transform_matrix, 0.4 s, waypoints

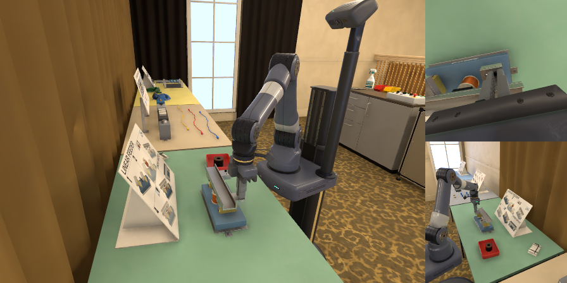R 481 223 119, 0 0 -100, 17 99 0, 8. Base. Camera 900 779 586, -45 -81 -38, -88 48 2
matrix: -0.986 0.166 0.001 0.481 0.166 0.986 -0.002 0.223 -0.001 -0.002 -1.000 0.119; gripper: 0.008
base: 0.000 0.000 0.000

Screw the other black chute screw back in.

matrix: -0.481 0.876 0.001 0.481 0.876 0.481 0.000 0.223 0.000 0.001 -1.000 0.119; gripper: 0.006
